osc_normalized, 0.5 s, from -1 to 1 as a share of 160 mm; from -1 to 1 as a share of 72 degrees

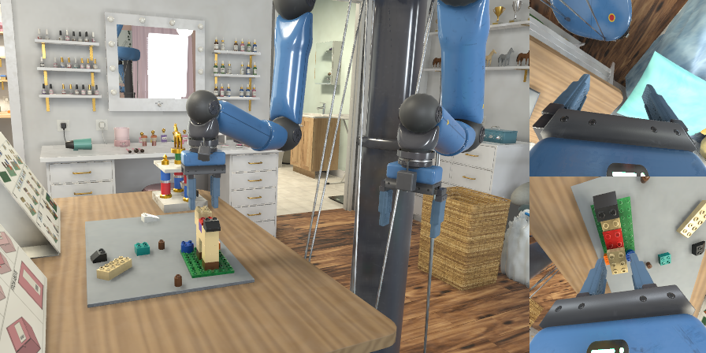R 414 -211 148, 0 0 -100, 87 -50 0, 43. L 251 219 155, 0 0 -100, 0 100 0, 94. Base. Camera 1091 534 424, -75 -62 -20, -64 77 3

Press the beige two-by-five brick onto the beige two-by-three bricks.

[0.333, -0.130, 0.035, 0.000, -0.002, -0.146, 0.08, 0.000, 0.000, 0.000, 0.000, 0.000, 0.000, -1.00, 0.000, 0.000, 0.000]
